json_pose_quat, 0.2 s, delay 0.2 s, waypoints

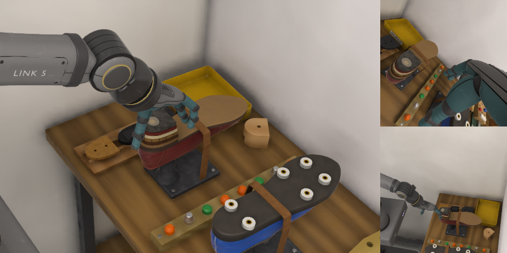R 397 7 232, 0 0 -100, 100 0 0, 81, tips 13 -10 103, 18 89 104, 3 90 105. Base. Camera -43 -575 914, 48 56 -68, 80 -60 6
{"arm": {"position": [0.397, 0.007, 0.232], "rotation": [0.000, 0.706, 0.708, -0.002], "gripper": 0.081, "thumb": [0.013, -0.010, 0.103], "index": [0.018, 0.089, 0.104], "middle": [0.003, 0.090, 0.105]}, "base": [0.000, 0.000, 0.000]}

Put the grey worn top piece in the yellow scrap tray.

{"arm": {"position": [0.426, 0.055, 0.211], "rotation": [0.001, 0.707, 0.707, 0.000]}}
